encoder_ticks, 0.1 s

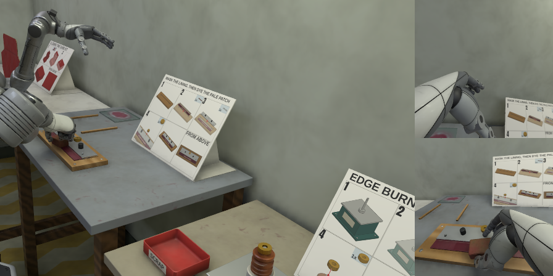R joints 38 65 -89 137 -12 -50 130, 439 -99 53, 1 60 -80, 100 -3 -1, 30, tips 13 19 134, 16 83 135, 7 47 80, -11 43 71. L joints 33 16 -11 133 19 -84 71, 639 111 347, 41 -73 -56, -91 -31 -26, 104, tips 9 10 133, 25 -112 135, 7 -113 135, -11 -113 131. Torso joints 771. Camera 199 -1450 558, 51 79 -34, 86 -51 9
2484,2785,1038,3606,1906,1478,3526,30,13,19,134,16,83,135,7,47,80,-11,43,71,2425,2232,1928,3560,2263,1094,2860,104,9,10,133,25,-112,135,7,-113,135,-11,-113,131,771

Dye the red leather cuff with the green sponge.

2474,2779,1035,3589,1891,1488,3531,28,14,21,134,16,81,135,7,47,80,-11,43,71,2425,2232,1928,3560,2263,1094,2860,104,9,10,133,25,-112,135,7,-113,135,-11,-113,131,771
